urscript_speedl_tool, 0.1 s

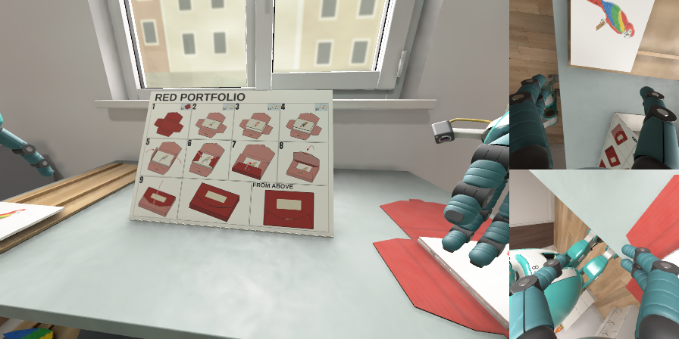R 210 118 150, -62 73 -30, 66 68 31, 80, tips 0 -49 146, 12 48 147, -12 48 147. L -421 125 263, 1 100 0, 6 0 100, 126, tips 0 78 144, 12 -77 145, -12 -77 145. Base. Head 0 20. Camera 968, 0 34 94, 100 0 0

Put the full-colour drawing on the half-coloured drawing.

speedl(in_tool([0.000, 0.000, 0.000, 0.00, 0.00, 0.00]), a=5) # right
rq_move(92) # right
set_thumb([0.000, 0.000, 0.000]) # right
set_index([0.000, 0.000, 0.000]) # right
set_middle([0.000, 0.000, 0.000]) # right
speedl(in_tool([0.217, 0.040, 0.105, 0.06, 0.05, 0.16]), a=5) # left
rq_move(0) # left
set_thumb([0.000, 0.000, 0.000]) # left
set_index([0.000, 0.000, 0.000]) # left
set_middle([0.000, 0.000, 0.000]) # left
set_base([0.000, 0.000, 0.00])
set_head([0.00, 0.00])
